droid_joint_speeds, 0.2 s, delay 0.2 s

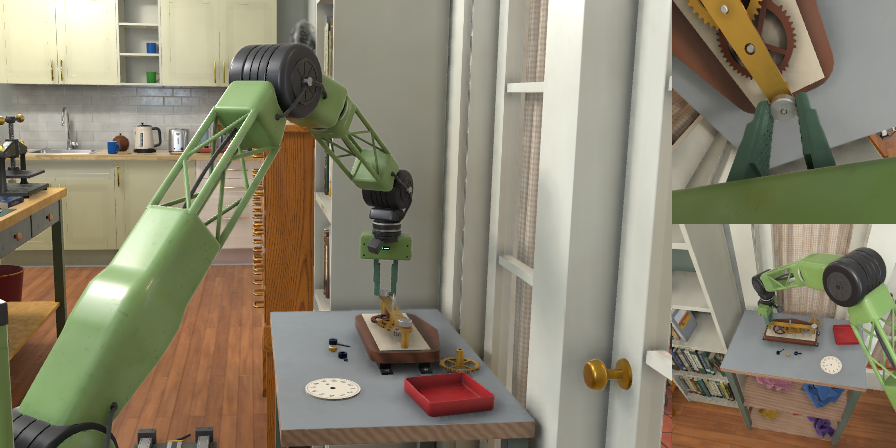R joints -11 41 84 0 56 -25, 934 175 87, 0 0 -100, -59 81 0, 25. Torso joints 535. Base. Camera -353 -889 526, 72 68 -16, 69 -72 1

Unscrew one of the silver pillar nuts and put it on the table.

[0.00, 0.00, 0.00, 0.00, 0.00, -1.56, 0.90, 0.000, 0.000, 0.000, 0.00]
